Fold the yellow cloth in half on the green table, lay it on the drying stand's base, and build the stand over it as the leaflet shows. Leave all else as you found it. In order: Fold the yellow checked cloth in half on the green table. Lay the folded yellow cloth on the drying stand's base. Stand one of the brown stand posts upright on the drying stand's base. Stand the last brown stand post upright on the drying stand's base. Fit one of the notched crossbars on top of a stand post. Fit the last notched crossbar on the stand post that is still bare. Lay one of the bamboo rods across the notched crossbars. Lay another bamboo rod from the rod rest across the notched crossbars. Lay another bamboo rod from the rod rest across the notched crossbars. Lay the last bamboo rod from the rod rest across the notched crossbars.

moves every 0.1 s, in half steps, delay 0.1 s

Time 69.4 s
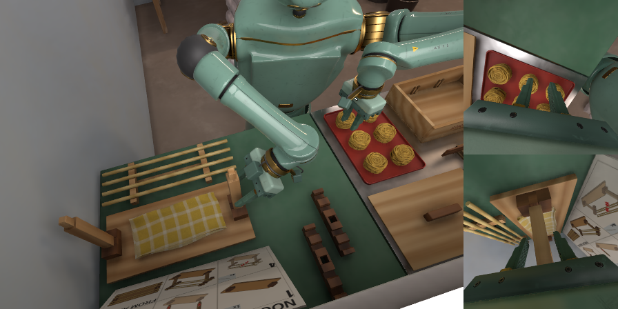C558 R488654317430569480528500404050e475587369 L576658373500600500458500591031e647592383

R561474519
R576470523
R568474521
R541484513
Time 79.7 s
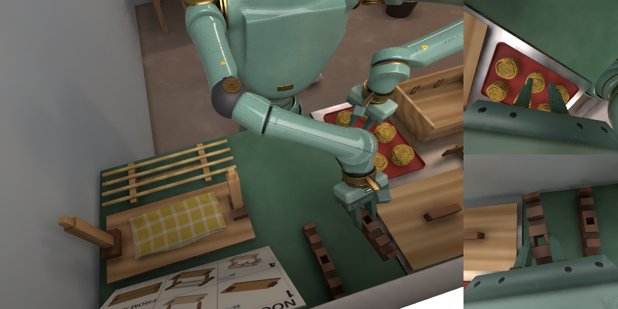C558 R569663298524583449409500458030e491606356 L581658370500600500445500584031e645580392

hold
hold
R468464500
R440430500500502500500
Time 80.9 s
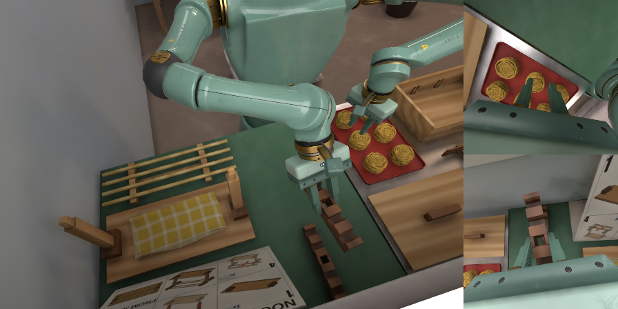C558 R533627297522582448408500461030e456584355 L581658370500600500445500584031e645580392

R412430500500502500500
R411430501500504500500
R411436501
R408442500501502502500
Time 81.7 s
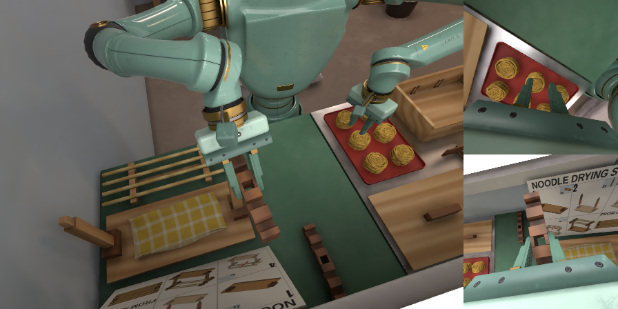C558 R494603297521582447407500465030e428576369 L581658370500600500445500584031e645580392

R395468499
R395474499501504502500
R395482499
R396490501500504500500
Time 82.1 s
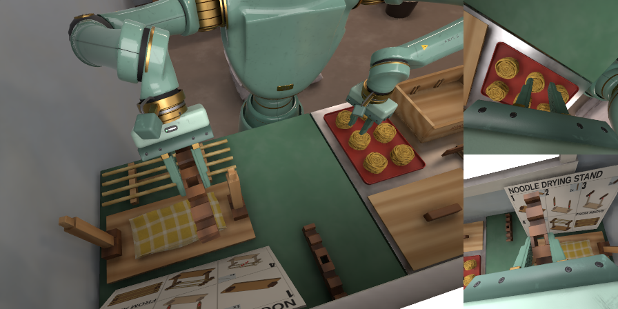C558 R471598296519583447406500466030e418576378 L581658370500600500445500584031e645580392

R393498500500504500500
R393506500500504500500
R393512500
R393516500499504503500
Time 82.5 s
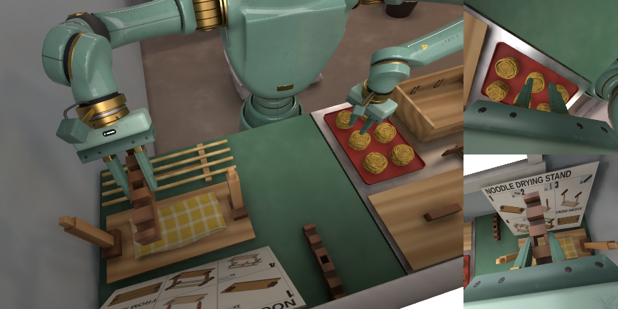C558 R448599296519582447405501468030e410580386 L581658370500600500445500584031e645580392

R396522501
R399530501500504500500
R401536500500504500500e479512526
R403540501
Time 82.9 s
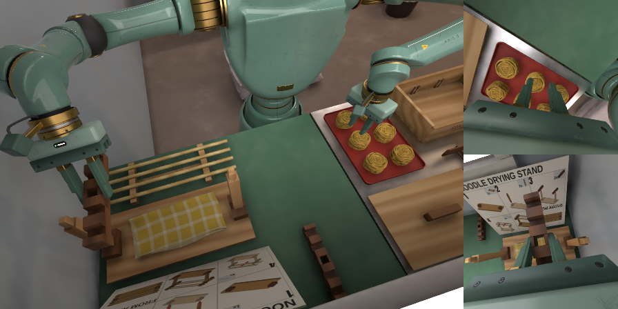C558 R425606295517583446404500471030e405584392 L581658370500600500445500584031e645580392

R405544500500504500500
R411546501
R445528501
R482508502
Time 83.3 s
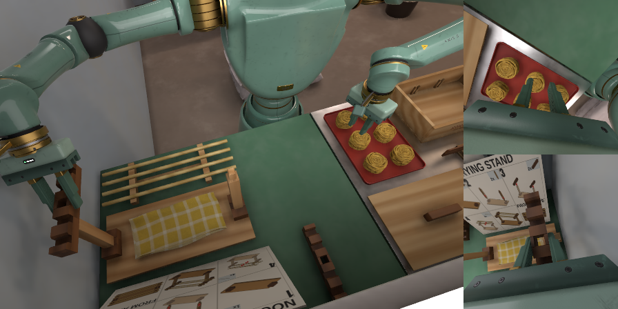C558 R408614295516582446404501472030e404587394 L580658370500600500445500584031e645580392

hold
hold
hold
hold
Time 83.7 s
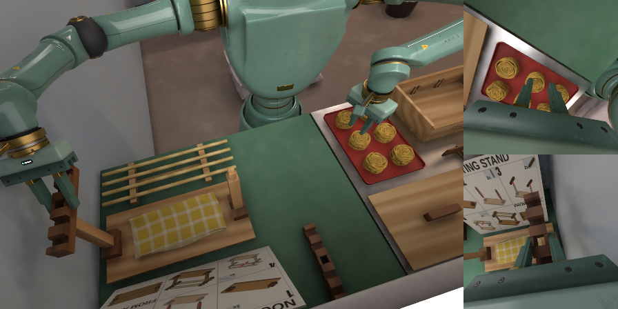C558 R408615295516583446404500472030e404587395 L581658370500600500445500584031e645580392

hold
R502496499
hold
R500498500
hold
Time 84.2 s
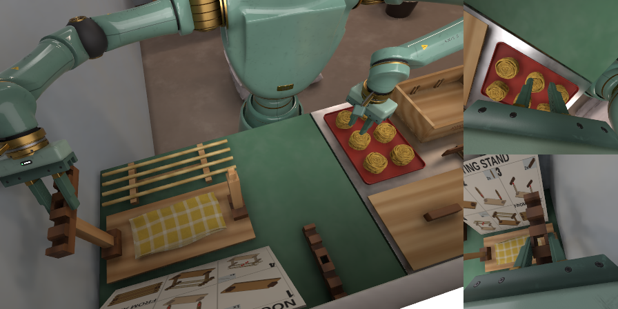C558 R408614295516582446404500472030e404587394 L581658370500600500445500584031e645580392

hold
R506498515
R509498528
R506498523
R501498509500498500500
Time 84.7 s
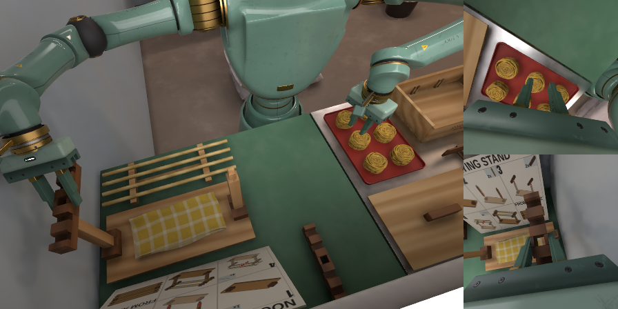C558 R409614298516582445404500473030e402587398 L581658370500600500445500584031e645580392

hold
hold
R488498486
R475500474
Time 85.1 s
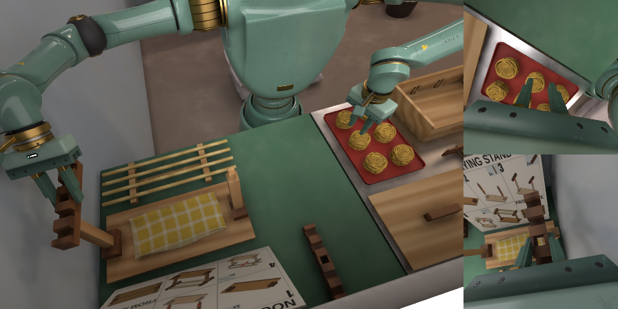C558 R409614298516582446404500472030e403587397 L581658370500600500445500584031e645580392

R469502465
R471502469
R483510482
R494520495
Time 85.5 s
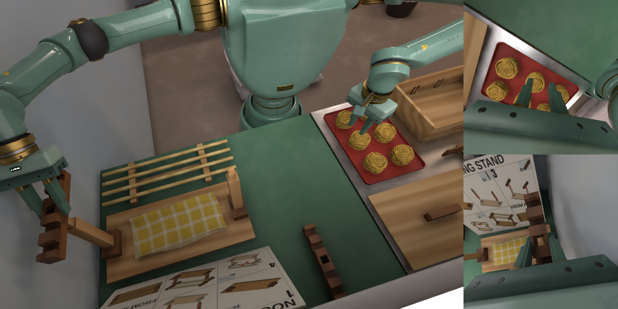C558 R403615291516582446404500472030e407586390 L581658370500600500445500584031e645580392

R498526501
R499528503
R501528502
R501528502
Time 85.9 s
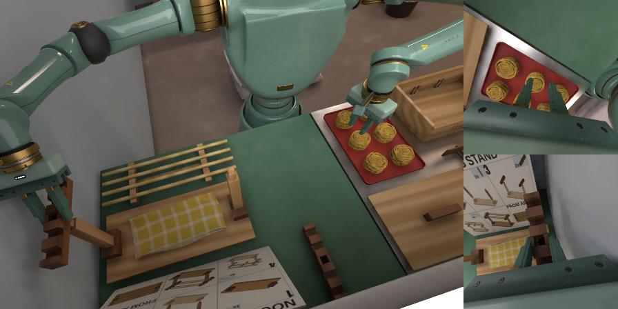C558 R402621291516582446404500472030e406589391 L581658370500600500445500584031e645580392

R501524502
R499518503
R498508501
R500508500
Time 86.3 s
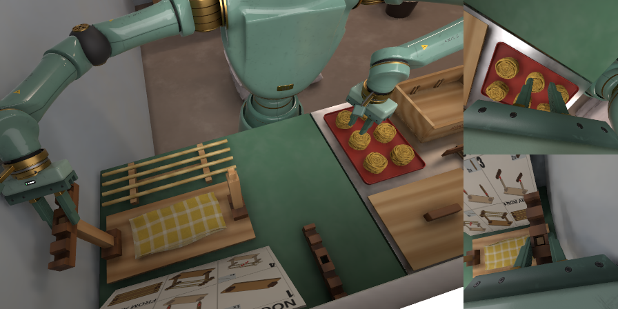C558 R402625291516582445404500472030e405590391 L581658370500600500445500584031e645580392

hold
R500508500
R500508500501500502516
R500506500
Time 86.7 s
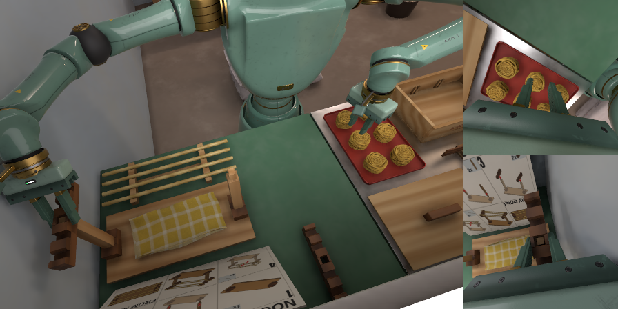C558 R403625291516582445404500472038e405590391 L581658370500600500445500584031e645580392

R499500498
hold
R499494503
hold
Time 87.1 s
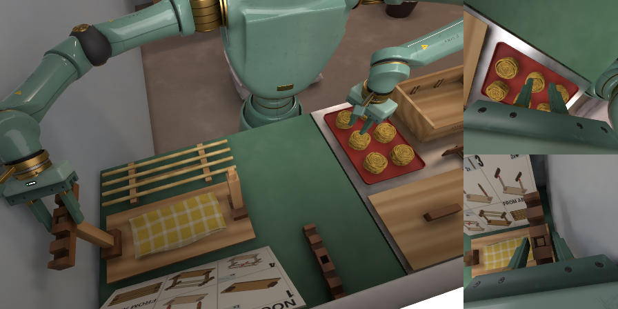C558 R402625291515582446404499472046e405590391 L581658370500600500445500584031e645580392

hold
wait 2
R503462501
R508430502
R535430498
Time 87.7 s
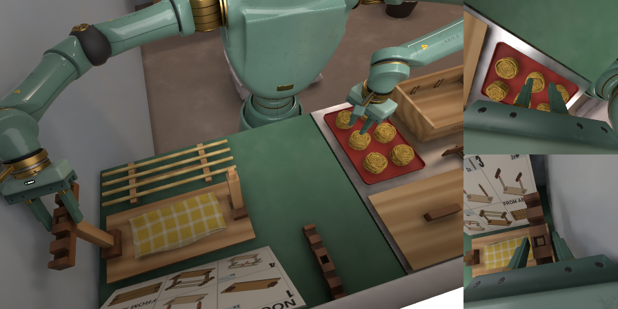C558 R403620291516582445404500472046e406587391 L580658370500600500445500584031e645580392

R561450494
R584470491
R598480491e508484490
R605488491
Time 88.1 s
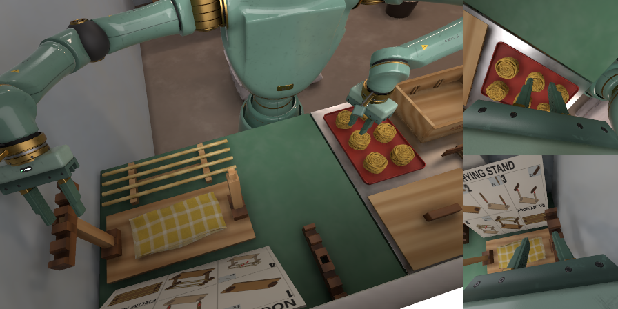C558 R417611290515583446404499472046e408584388 L581658370500600500445500584031e645580392

R605494491
R604502489
R605506491499500498500
R604508492
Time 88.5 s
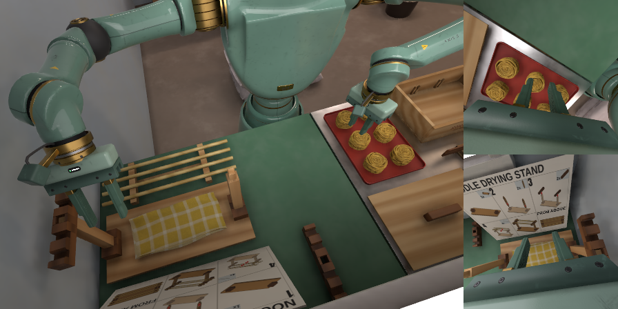C558 R440611287515583446404499472046e412583383 L581658370500600500445500584031e645580392

R602512493
R602518490
R602524490500500500506
R601528491
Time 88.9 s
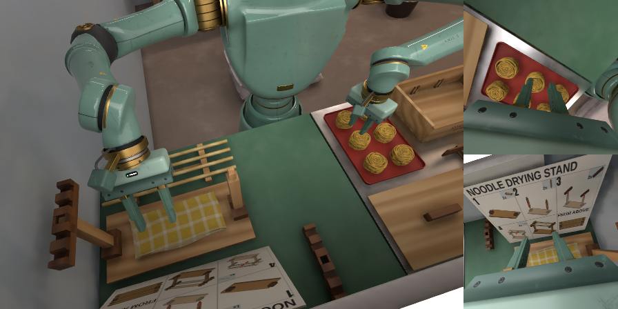C558 R462614285515583446404500472046e419583375 L581658370500600500445500584031e645580392

R599532493
R599536493499498498500
R596538492e552506459
R594542492e554506463
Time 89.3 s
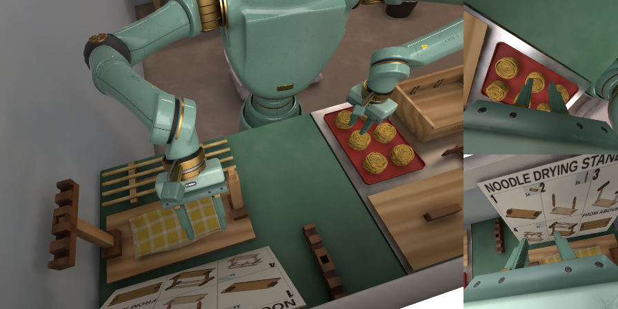C558 R484622284516583446404500472052e430584366 L581658370500600500445500584031e645580392

R592546493
R590550494
R588554493
R588556493
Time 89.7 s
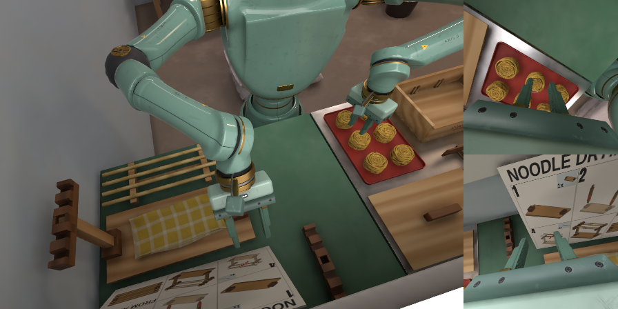C558 R504632282516583446404500472052e444588359 L581658370500600500445500584031e645580392

R588556493
R586558494
R583562494
R580564493499500498500
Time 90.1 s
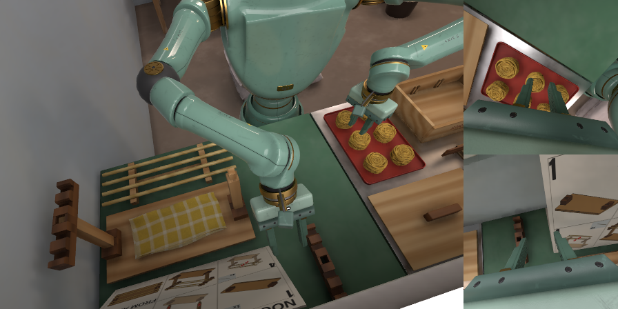C558 R523645280516583446404500472052e460595354 L581658370500600500445500584031e645580392

R579564494
R579566494
R573564493
R544540497
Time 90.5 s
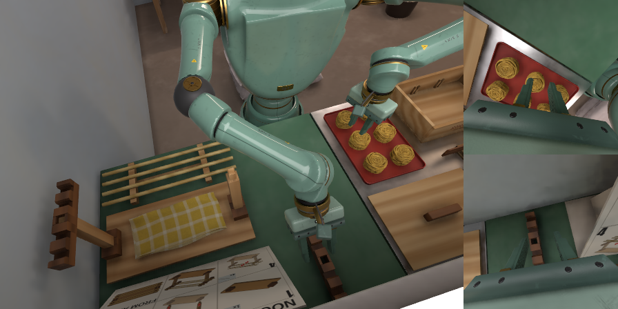C558 R540660279516583446404500472052e479605354 L581658370500600500445500584031e645580392

R514512500
hold
R498498501500500500500
R498504501
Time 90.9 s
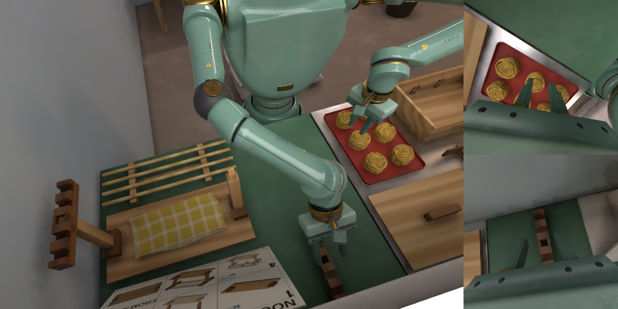C558 R544663278516582446404500472052e481606354 L581658370500600500445500584031e645580392

R498528501
R497554502
R497558502
R498550501
